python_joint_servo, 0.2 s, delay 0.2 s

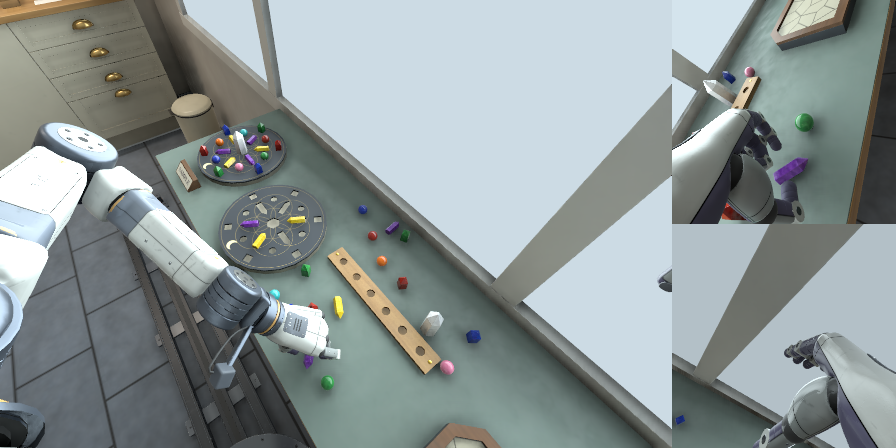R joints 93 20 -65 84 57 -97 54, 641 -63 395, 0 0 -100, 100 0 0, 96, tips 15 -12 123, 21 106 124, 4 106 125, -13 107 122, -28 104 102. L joints 41 71 -89 136 17 -40 44, 324 169 17, 2 -2 -100, -71 71 -3, 23, tips 16 -20 106, 17 -74 108, 7 -43 74, -10 -40 66, -21 -39 60. Torso joints 719. Camera 276 11 632, 35 49 -79, 81 -59 -1
right.servo_j([1.631, 0.357, -1.134, 1.463, 1.003, -1.692, 0.949])
right.gripper.move(0.096)
right.move_thumb(0.015, -0.012, 0.123)
right.move_index(0.021, 0.106, 0.124)
right.move_middle(0.004, 0.106, 0.125)
right.move_ring(-0.013, 0.107, 0.122)
right.move_little(-0.028, 0.104, 0.102)
left.servo_j([0.713, 1.236, -1.556, 2.379, 0.303, -0.701, 0.760])
left.gripper.move(0.023)
left.move_thumb(0.016, -0.020, 0.106)
left.move_index(0.017, -0.074, 0.108)
left.move_middle(0.007, -0.043, 0.074)
left.move_ring(-0.010, -0.040, 0.066)
left.move_little(-0.021, -0.039, 0.060)
torso.move(0.719)

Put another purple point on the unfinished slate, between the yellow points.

left.servo_j([0.681, 1.217, -1.554, 2.344, 0.262, -0.686, 0.781])
left.gripper.move(0.016)
left.move_thumb(0.017, -0.026, 0.106)
left.move_index(0.017, -0.069, 0.108)
